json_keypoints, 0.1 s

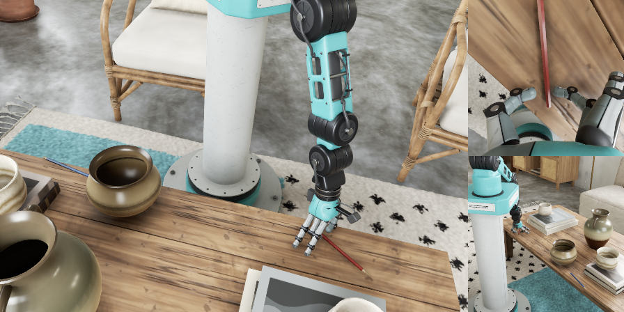R 42 531 388, 3 27 -96, 99 13 7, 22, tips 0 -21 108, 19 86 109, 0 16 109, -19 85 110. Camera 584 856 1158, -43 -60 -67, -85 53 8
{"arm": {"points": [38.6, 498.0, 503.7, 21.6, 527.9, 386.8, 63.3, 533.6, 389.8], "thumb": [0.0, -21.2, 107.8], "index": [19.3, 86.0, 108.5], "middle": [0.0, 15.8, 109.0], "ring": [-19.3, 85.1, 109.5]}}

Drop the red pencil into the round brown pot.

{"arm": {"points": [38.6, 497.9, 495.7, 22.2, 528.0, 378.9, 62.7, 533.5, 381.8], "thumb": [0.0, -21.2, 106.8], "index": [19.3, 86.7, 108.3], "middle": [0.0, 16.2, 109.0], "ring": [-19.3, 86.5, 108.7]}}
